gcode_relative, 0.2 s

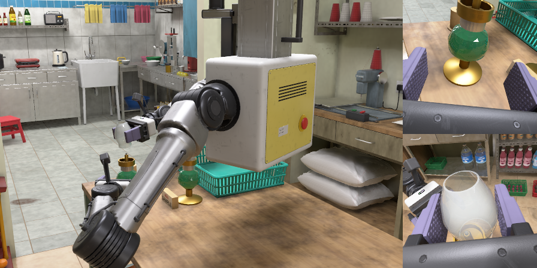R 449 117 1046, 11 98 -17, 99 -11 0, 57. L 374 202 923, 58 -81 -7, -81 -59 0, 94. Base. Camera -612 1037 1400, 60 -76 -25, -78 -62 0

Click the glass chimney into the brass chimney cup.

T1 G91 G1 X-11.1 Y3.4 Z-5.3 A3.5 B-0.5 C-1.8 S46.5
